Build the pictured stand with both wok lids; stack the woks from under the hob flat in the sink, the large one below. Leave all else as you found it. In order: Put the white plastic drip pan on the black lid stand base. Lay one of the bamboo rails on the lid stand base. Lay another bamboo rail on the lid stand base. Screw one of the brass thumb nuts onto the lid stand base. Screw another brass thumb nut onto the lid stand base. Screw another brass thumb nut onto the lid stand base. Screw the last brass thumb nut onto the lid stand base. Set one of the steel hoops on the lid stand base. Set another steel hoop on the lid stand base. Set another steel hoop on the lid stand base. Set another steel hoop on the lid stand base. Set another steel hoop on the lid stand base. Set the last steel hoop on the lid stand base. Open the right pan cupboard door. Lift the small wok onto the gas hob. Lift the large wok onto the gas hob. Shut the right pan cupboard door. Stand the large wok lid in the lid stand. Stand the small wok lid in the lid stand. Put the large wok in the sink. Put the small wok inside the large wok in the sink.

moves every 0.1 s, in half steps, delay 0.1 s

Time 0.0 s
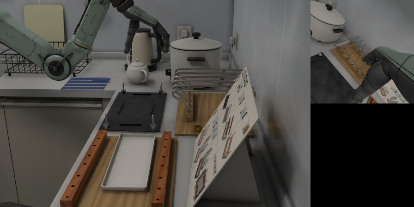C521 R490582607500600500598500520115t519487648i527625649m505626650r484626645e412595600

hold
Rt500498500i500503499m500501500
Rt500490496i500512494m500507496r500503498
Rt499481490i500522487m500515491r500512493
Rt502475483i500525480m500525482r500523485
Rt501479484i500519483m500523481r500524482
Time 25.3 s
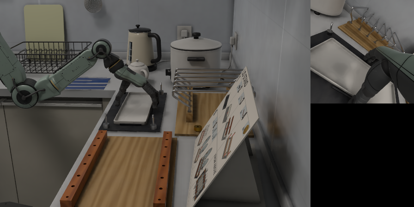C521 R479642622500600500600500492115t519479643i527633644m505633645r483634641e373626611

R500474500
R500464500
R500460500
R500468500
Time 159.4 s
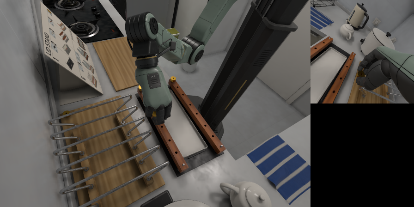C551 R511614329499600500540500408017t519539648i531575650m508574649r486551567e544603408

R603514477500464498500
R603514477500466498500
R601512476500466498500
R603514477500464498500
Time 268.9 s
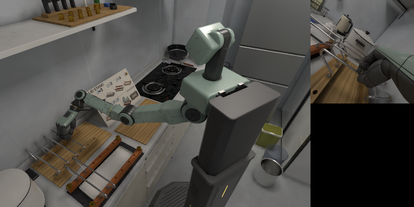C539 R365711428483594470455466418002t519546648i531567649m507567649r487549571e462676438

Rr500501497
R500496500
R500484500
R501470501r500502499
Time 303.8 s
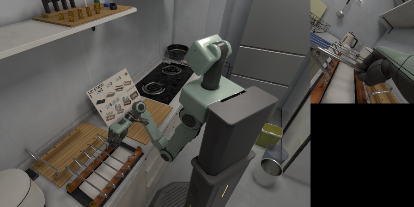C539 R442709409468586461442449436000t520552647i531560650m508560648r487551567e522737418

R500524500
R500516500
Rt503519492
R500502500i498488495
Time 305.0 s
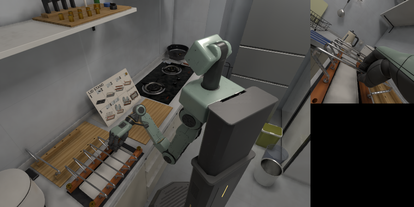C539 R442714409468586461442449436000t520547647i531565649m508566649r487551569e525738416

Rt500491501i500510501r500498508
hold
Rm500502500
hold
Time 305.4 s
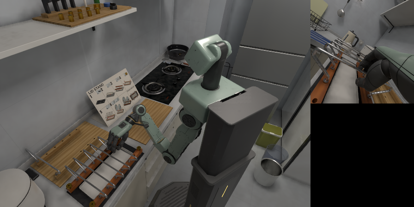C539 R442714409468586461442449436023t520535649i531577650m508577650r487548579e525738416

Rr500500501
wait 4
R501496501
R506476506
R506454508
R496444499
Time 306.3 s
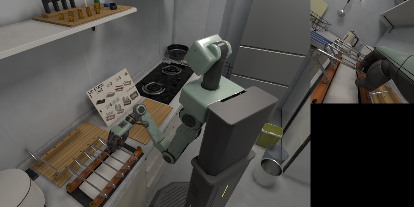C539 R443712409468586461442449436024t520535649i531577650m508578650r487548580e524738417

R484448484
R484474482
R490504487
R496520496
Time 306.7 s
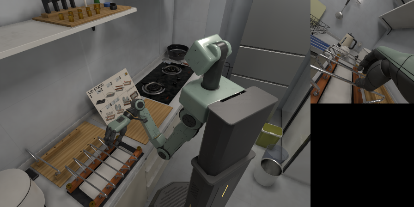C539 R441703407468586461442450436024t520535649i531577650m508578650r487548580e517735421

R500524500
R500518500
Rt499492502
Rt498489503
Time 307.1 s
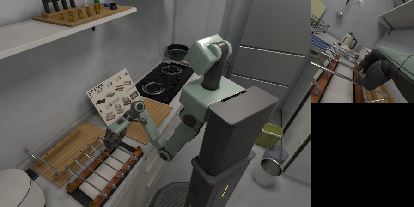C539 R440706407468586461442449436016t521543647i531577650m508578650r487548580e519736419

R500508500t498487503
Rt498487503
Rt498486502
Rt498484502
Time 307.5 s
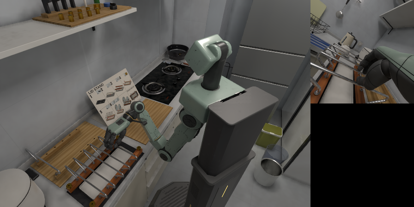C539 R440706406468586461442450436018t520541648i531577650m508578650r487548580e519736419

Rt499484502
Rt499483503
Rt499483503
R500504503500500500500t499482503
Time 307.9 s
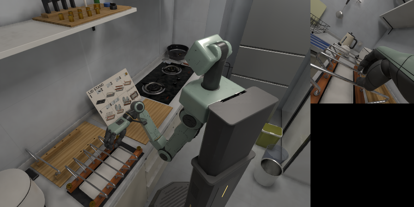C539 R440706406468586461442450436020t519539648i531577650m508578650r487548580e519736419

R497484506t499481503
R492462508500502506500t499482502
R477460520500508514500t498486501
R462466527500510520500t499499500
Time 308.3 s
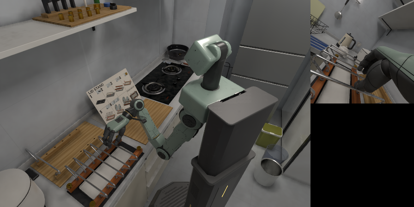C539 R438700408465585462442448437036t519523650i531577650m508578650r487548580e516735421

R452470528503506517500t501510499
R449472528504498510500t501513499
R453472524504490499500t501511499
R458472520506482492500
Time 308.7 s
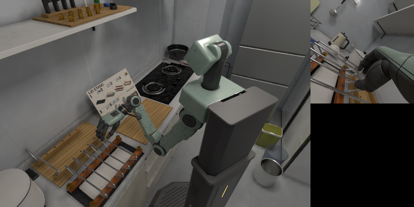C539 R428694414456582464447444437028t519531650i531577650m508578650r487548580e510732426

R453470518507478487500t500502499
R446468517507478484500
R443468517506484486500
R441472517503490492500
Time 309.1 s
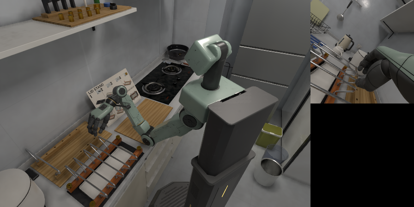C539 R417687418471588462452452426024t520534649i531577650m508578650r487548580e492719435

R431474518501494493500
R419474518503496494500
R408476518504500496500
R404476520503502497500
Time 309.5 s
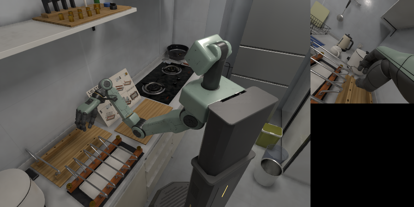C539 R401682422479590462453457423025t519534649i531577650m508578650r487548580e478705439

R404476520504502499500
R407476520504502499500
R410476517504504499500
R414478516506506500500
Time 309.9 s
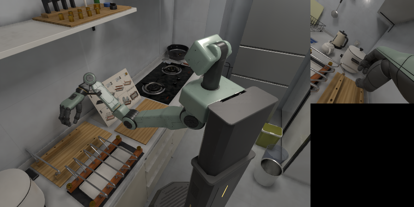C539 R380676426482591464452460422025t519534649i531577650m508578650r487548580e465688441

R419480516507506501500
R426482514507508501500
R434484513507508501500
R439484513506508503500
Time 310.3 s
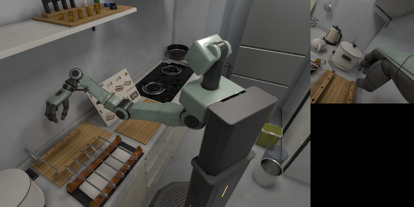C539 R363672429482593468449463422025t519534649i531577650m508578650r487548580e457668441

R453488510504508501500
R477494506
hold
hold
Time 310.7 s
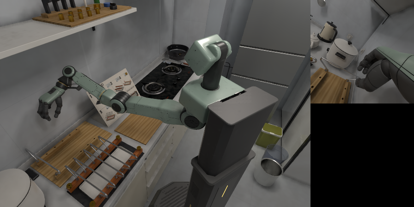C539 R356670430481594470446465423025t519534649i531577650m508578650r487548580e453655441

hold
R500506500
R500518500e500522500
R500532500e500538500
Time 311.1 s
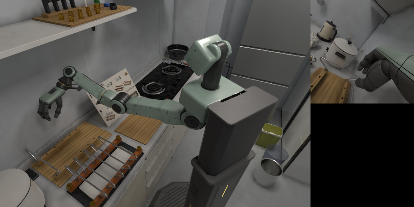C539 R356671430481594471446465423025t519534649i531577650m508578650r487548580e453656441

R501544501e500548500
R500550500e501552501
R500556500e501554499
R500552500e501550499
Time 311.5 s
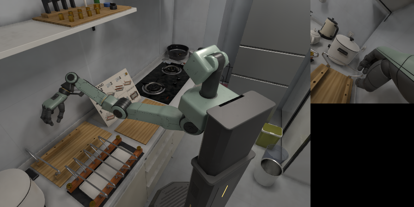C539 R356682430480594471446465424025t519534649i531577650m508578650r487548580e453666441

R500544500e500546500
R500530500e499536501
R500514500
hold
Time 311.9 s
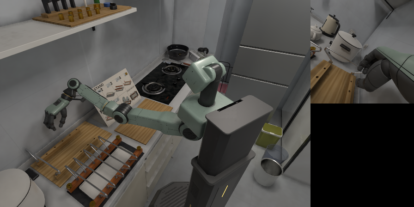C539 R356690430480594471446465424025t519534649i531577650m508578650r487548580e453676441

hold
hold
hold
R493512470501498501500
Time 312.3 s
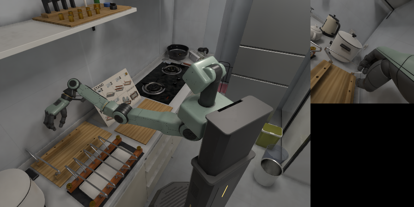C539 R356690430481594471446465423025t519534649i531577650m508578650r487548580e453676441

R484524436501494501500
R476532411500492500500
R472534404500492500500
R472538401501492501500
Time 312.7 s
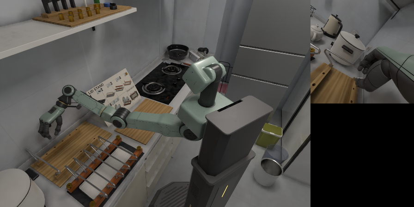C539 R352695415482594470450465421025t519534649i531577650m508578650r487548580e451678434

R473538402501492501500
R477532412500494500500
R482524428500494500500
R490514459
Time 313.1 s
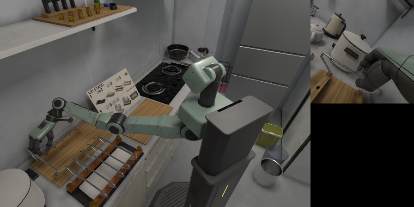C539 R346703395483594470454466418025t519534649i531577650m508578650r487548580e448678423

R497504489
hold
hold
R496512496
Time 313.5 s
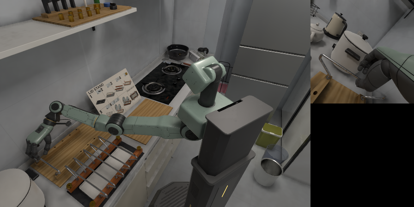C539 R346705392484594470455466418025t519534649i531577650m508578650r487548580e447677420

R493526490
R494530489
R496524493
R497514497
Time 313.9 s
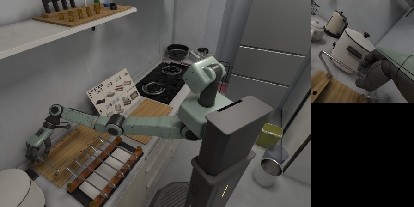C539 R344710390484594470455466418025t519534649i531577650m508578650r487548580e447677419

hold
hold
Rt500501500i500497500m500498500
Rt500504500i500493500m500495500
Rm500495500
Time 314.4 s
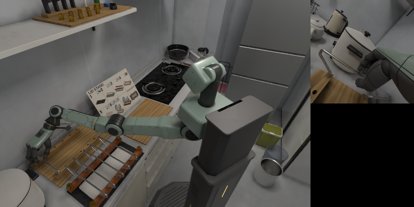C539 R344711390483594470455466418023t520535649i531576650m508577650r487548580e447677419

Rt500504500i500493499m500495500
Rt500504500i500493499m500495500
Rt500504500i500494500m500495500
Rt500504500i499495500m500495500
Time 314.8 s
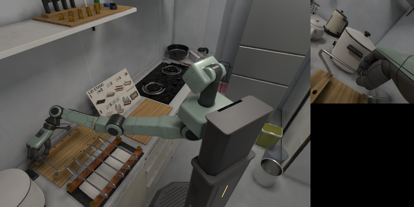C539 R344711390483594470455466418010t520540649i531567650m508570650r487548580e447677419

Rt500504500m500495500
Rt500499500i499500500m500495500
Rt500504499i499496499m500498499
Rt501514496i498492497m499495497r500500497
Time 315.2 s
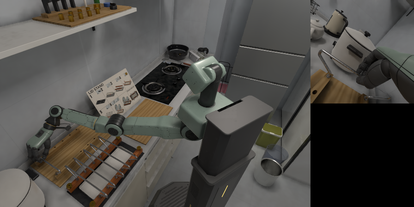C539 R344711390483594470455466418006t520540649i531566651m508565651r487548580e447677419

Rt502524492i498488495m499492495r500500496
Rt503526490i497487494m499490494
Rt503526490i497486494m499489494r500500496
Ri497486495
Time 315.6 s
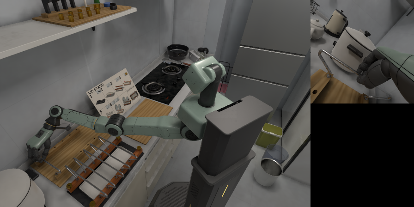C539 R344711390484594470455466418002t519543648i530564650m508565649r487548576e447677419

Rr500500497
Rr500501497
hold
Rm500490495r500501497
hold
R500496500r500501497
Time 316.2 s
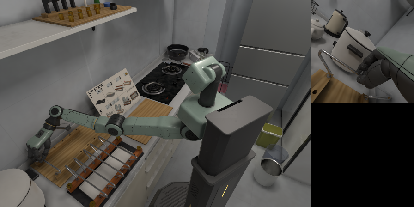C539 R344711390484594470455466418002t519543648i531564650m507565649r487550570e447677419

R501484501
R503468500
R501462501r500501499
R500460500
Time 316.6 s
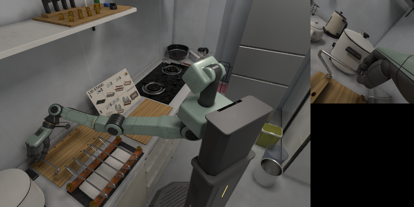C539 R344707390483594470455466418002t519543648i531564651m508565649r487551568e447676419

R501462501
R503464500
R501478501
hold
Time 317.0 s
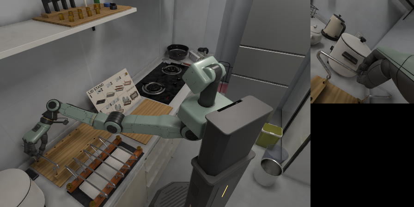C539 R344699390483594470455466418002t519543648i531563650m508565649r486551567e446672419

R500500500
hold
R504496501t503524491
R513484513499506499500t503522492i497488495m500491496
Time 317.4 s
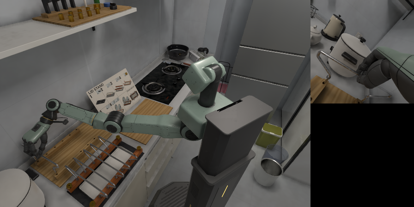C539 R344699390484594470455466418002t519543648i531563650m508565649r486551567e446672419

R524472524497510497500t502520493i497489496m500492497
R533466532497512497500t502519494m499493497
R538468538497512497500i498490496
R544470544499514499500t503518494
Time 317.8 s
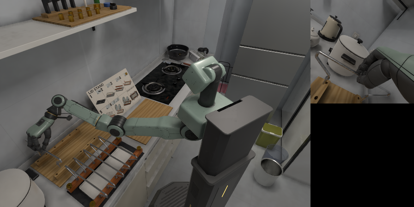C539 R350694396482594470448465422003t519543649i530563651m508566650r486551567e448682422

R550470549500516500500
R557472556500518500500t503518494
R562472565500522500500i497491496
R564474572500524500500
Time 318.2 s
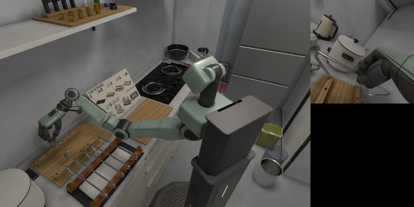C539 R361688407478594472438465430003t519543649i531563650m508566650r486551567e453694427

R568476576501524501500
R571478579501526501500
R569480581501526501500
R569480581501526501500
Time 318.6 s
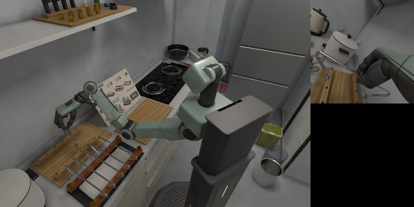C539 R375683424471593478426464443003t519543649i531563650m508565650r486551567e461705435

R569482581500528500500
R571484579500528500500
R572488581500526500500
R571490582500526500500
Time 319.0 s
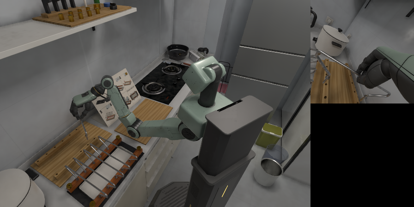C539 R390679442465593485417462460003t519543649i531563650m508565650r486551567e469711444

R568492582500526500500
R568496582499524499500
R568500582499522499500
R567502583499520499500
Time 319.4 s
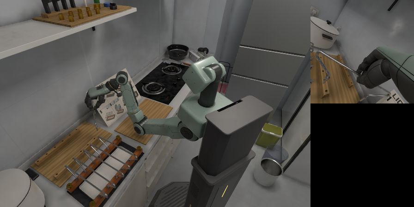C539 R405678460463592491411462477003t519543649i531563650m508565650r486551567e478715454

R564504583499520499500
R562506585499518499500
R564508583501516499500
R567508583501516499500
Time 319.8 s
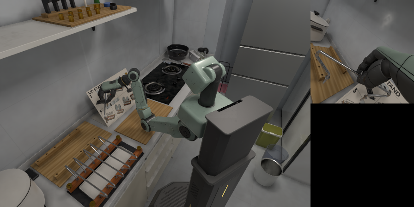C539 R419680479462592495408462490003t519543649i531563650m508565650r486551567e489717463

R568506582500518500500
R569504581500518500500
R571502576501516499500
R572500575501516499500
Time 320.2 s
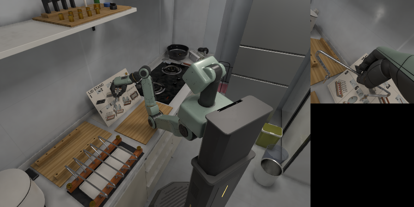C539 R434681498462592501408462502003t519543649i531563650m508565650r486551567e501718471

R576498573500516500500
R579498571499516499500
R582496568500516497500
R584494566501518499500
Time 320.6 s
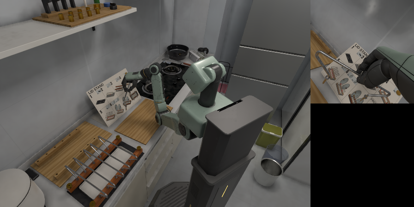C539 R451681514462593505408462514003t519543649i531563650m508565650r486551567e513718478

R584492564500518500500
R586490561500516500500
R589490558500516500500
R589488555500514500500
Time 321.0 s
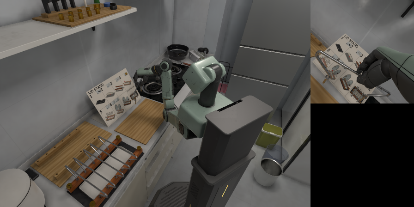C539 R470680528463592509411462525003t519543649i531563650m508565650r486551567e526716483

R589486552501514499500
R592484549501514499500
R593482545500514500500
R593480542500514500500
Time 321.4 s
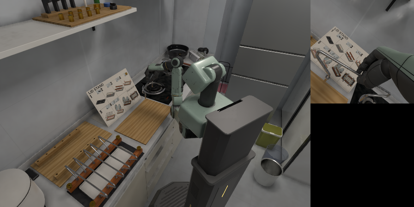C539 R490677540464592513414462534003t519543649i531563650m508565650r486551567e539712487

R595480541501514499500
R595478538501512499500
R598478535499512499500
R598476532499512499500
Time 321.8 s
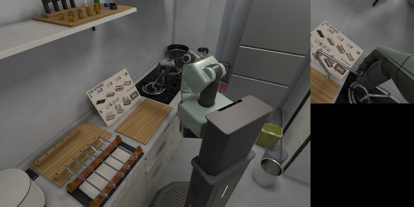C539 R511672549466592517418462543003t519543649i531563650m508565650r486551567e553707490

R596474531501510499500t504518494i498491497
R598474530501510499500
R599474528500510497500
R600474527499510499500
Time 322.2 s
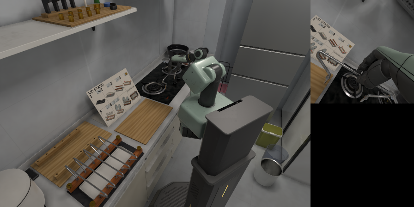C539 R533667557468593519421463549003t519543649i531564651m508565650r486551567e566700492

R599474525500510497500
R593474523500510497500
R582476520499508496500
R559482514500506497500
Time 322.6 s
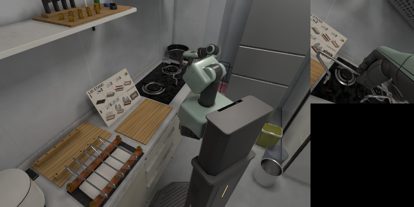C539 R555662562470593520424464555003t520543649i531564651m508565650r486551567e579690492

R527490507
hold
hold
hold
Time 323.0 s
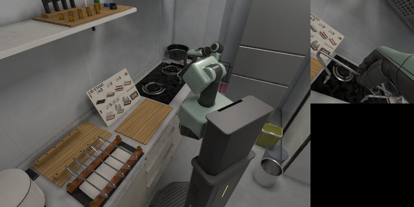C539 R560660564472594521425465556003t520543649i531564651m508565650r486551567e583686492

hold
hold
R500498497
hold
